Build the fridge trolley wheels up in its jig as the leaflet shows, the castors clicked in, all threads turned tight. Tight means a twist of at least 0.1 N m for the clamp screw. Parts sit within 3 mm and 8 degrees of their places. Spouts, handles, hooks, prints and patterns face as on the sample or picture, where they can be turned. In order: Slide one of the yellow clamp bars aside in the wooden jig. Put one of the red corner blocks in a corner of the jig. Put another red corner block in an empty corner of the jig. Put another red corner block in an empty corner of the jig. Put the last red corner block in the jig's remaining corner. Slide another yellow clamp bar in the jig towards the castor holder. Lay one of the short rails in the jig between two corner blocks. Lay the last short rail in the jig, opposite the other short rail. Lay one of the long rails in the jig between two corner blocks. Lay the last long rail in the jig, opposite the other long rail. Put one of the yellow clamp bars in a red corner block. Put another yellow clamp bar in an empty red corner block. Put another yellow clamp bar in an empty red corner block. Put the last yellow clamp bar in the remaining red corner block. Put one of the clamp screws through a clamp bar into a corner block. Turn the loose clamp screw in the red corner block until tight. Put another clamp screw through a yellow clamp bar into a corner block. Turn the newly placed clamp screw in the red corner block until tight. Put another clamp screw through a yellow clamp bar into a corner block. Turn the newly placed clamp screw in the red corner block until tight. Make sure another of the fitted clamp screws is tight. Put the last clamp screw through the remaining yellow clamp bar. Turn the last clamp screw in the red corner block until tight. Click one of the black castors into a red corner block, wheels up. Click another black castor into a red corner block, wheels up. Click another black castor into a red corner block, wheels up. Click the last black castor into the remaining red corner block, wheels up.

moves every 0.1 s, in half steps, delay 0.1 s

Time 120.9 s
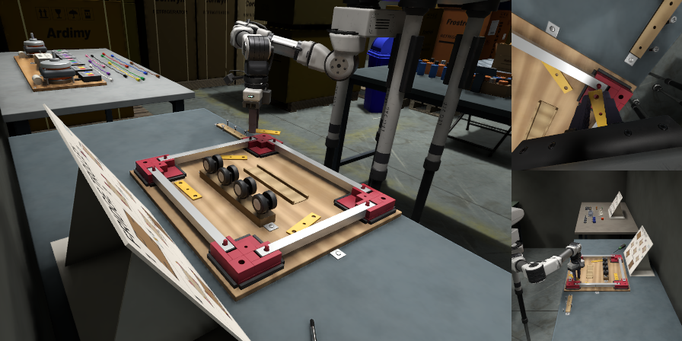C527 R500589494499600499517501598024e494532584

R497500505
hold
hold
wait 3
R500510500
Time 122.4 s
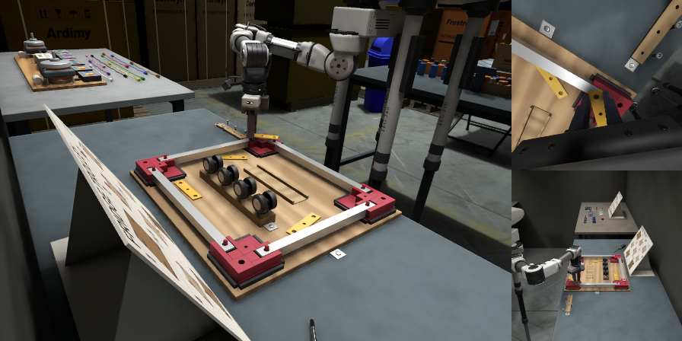C527 R500595494499600500516500599024e493535584

R500514502
hold
R500502500
hold
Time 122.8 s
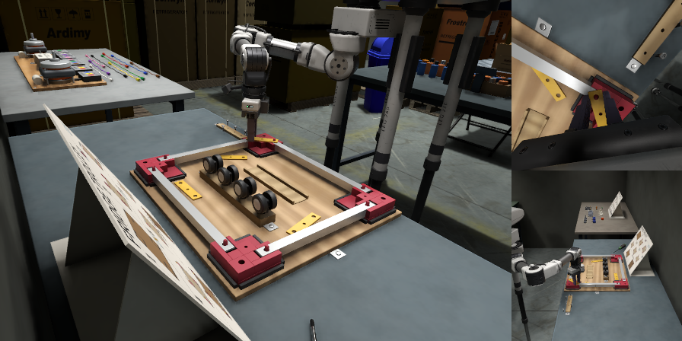C527 R500597494499600500517500599024e493536585

hold
R500500500500500500512
R500498500500500500514
R500486498
R498474492500498500500
R491470467500490500500
R485476438500480500500
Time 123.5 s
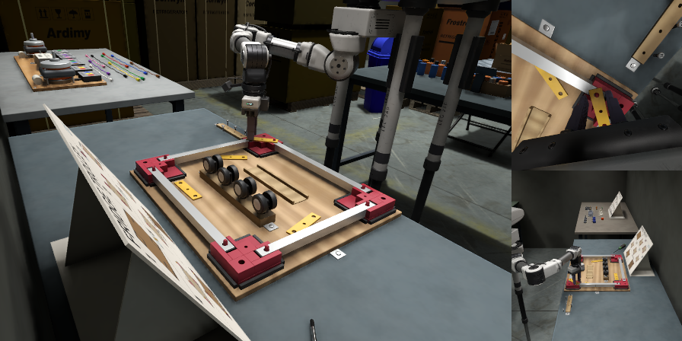C527 R500593493499600500515500599038e492534582

R483488420500474500500
R483498422500474500500
R488510445500482500500
R494518471498490500500
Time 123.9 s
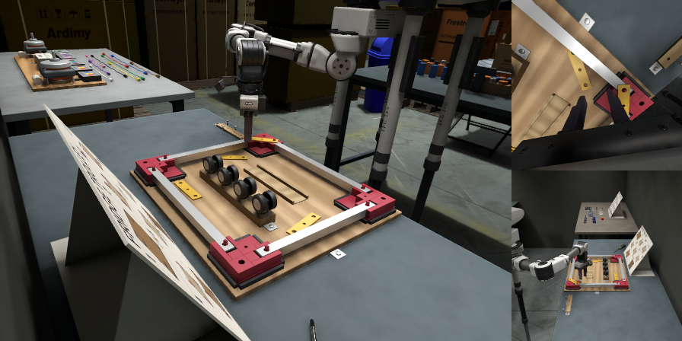C527 R497591477500600500498500600038e489534566

R498514490
hold
R500500500500500502500
hold
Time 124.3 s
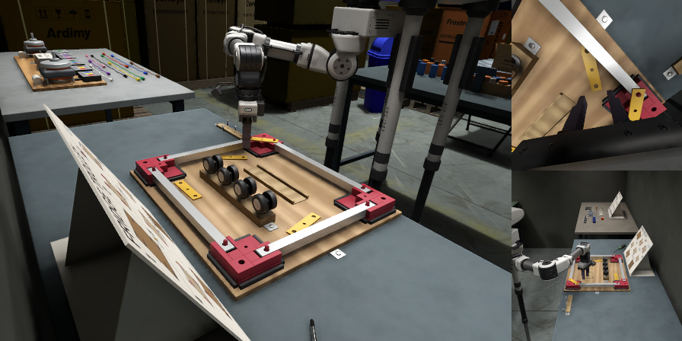C527 R496594475499600500495500600038e489535566

hold
hold
hold
R492508500
R484520499
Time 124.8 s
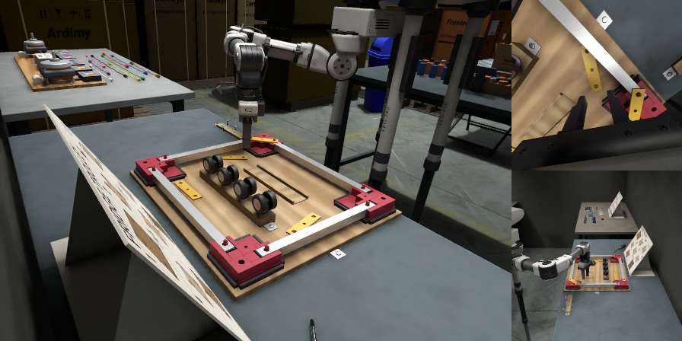C527 R496594475499600500495500600038e489535565

R477536499
R477544499
R485538499
R494526499
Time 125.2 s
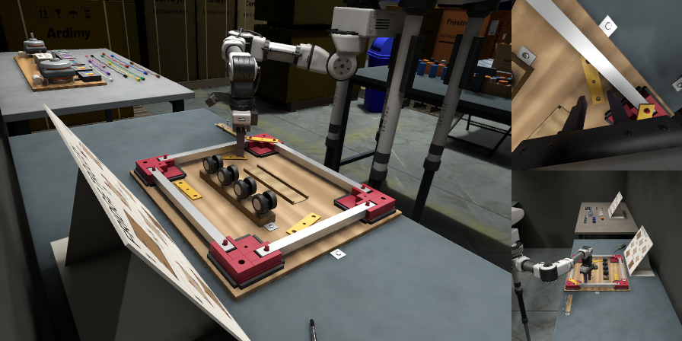C527 R491602475499600500495500600038e488539565

R500516500
R500512500
hold
R500502500
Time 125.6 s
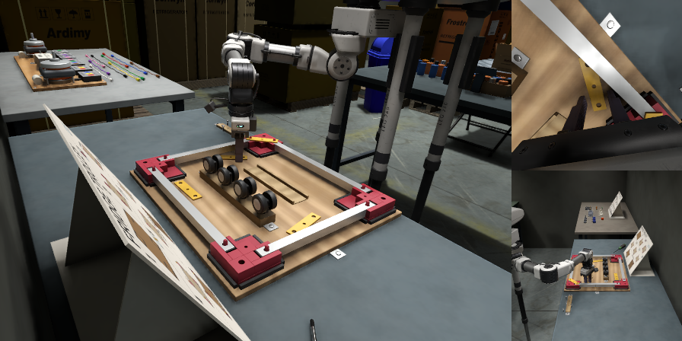C527 R491604475499600500495500600038e488541565

R500502500500500500463
hold
hold
hold
hold
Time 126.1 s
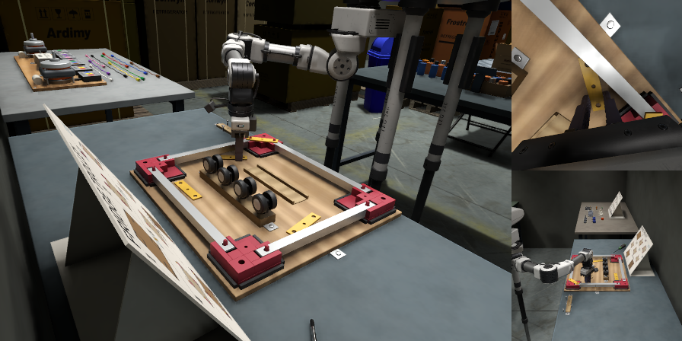C527 R491604475499600500495500600023e488541565

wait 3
R502500498
R505496493
R508496488
R511498485
R511500485
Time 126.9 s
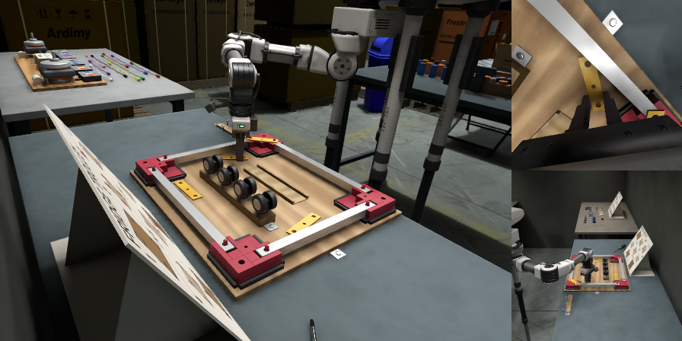C527 R492604473499600500495500600023e488540563

R509500486
R506498491
hold
R500488500
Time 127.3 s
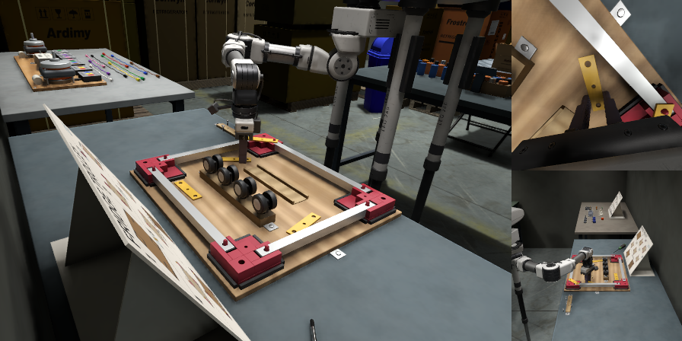C527 R494604470499600500495500600023e488540561

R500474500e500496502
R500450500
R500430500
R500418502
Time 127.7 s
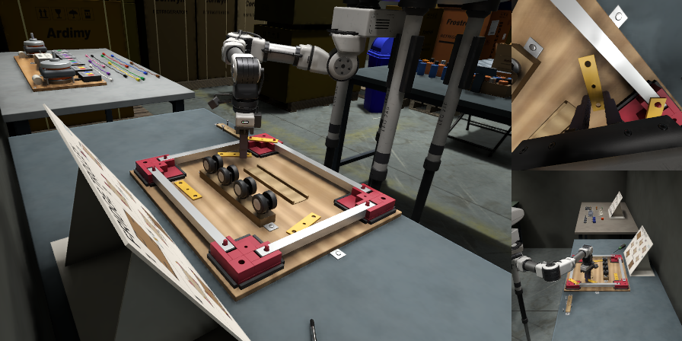C527 R494596471499600500495500600023e488536561

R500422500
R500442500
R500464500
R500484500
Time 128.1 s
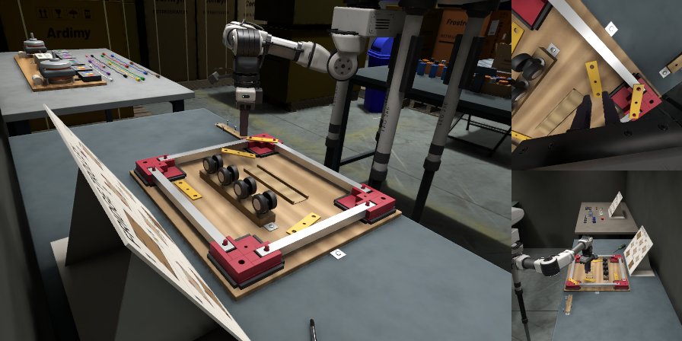C527 R494582471499600500495500600006e489530561

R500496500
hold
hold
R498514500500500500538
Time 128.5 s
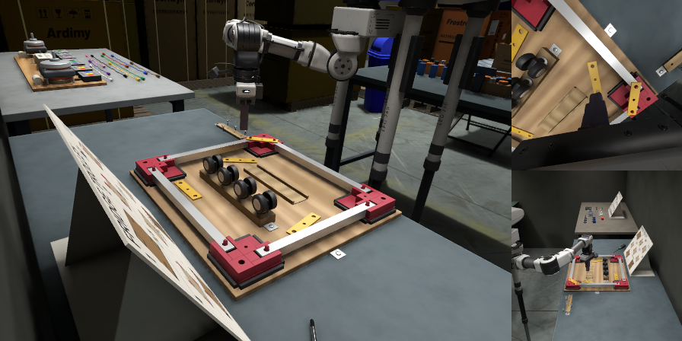C527 R494581471499600500495500600000e489530561

R496532499500502500500
R493556497500504500500
R491572496500504500500
R491564498500504500500
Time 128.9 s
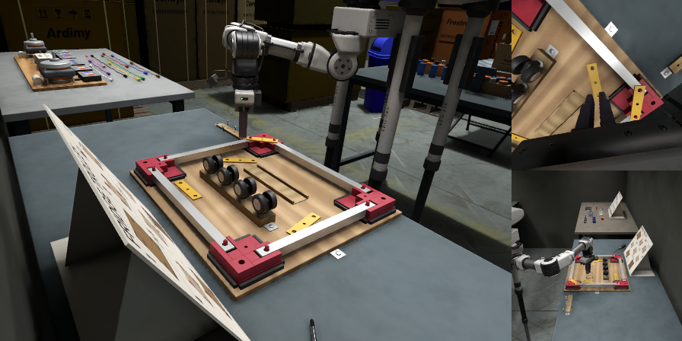C527 R493589470499600500497500600025e489535561

R495544497
R498520498
hold
hold
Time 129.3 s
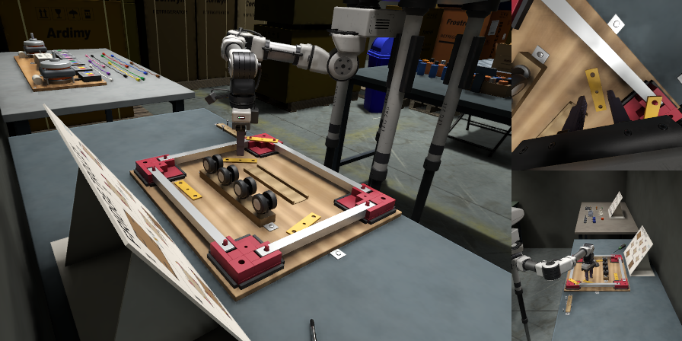C527 R492597470499600500498500600038e488538560

hold
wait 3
R500514500
R502526500500502500500
R502530502
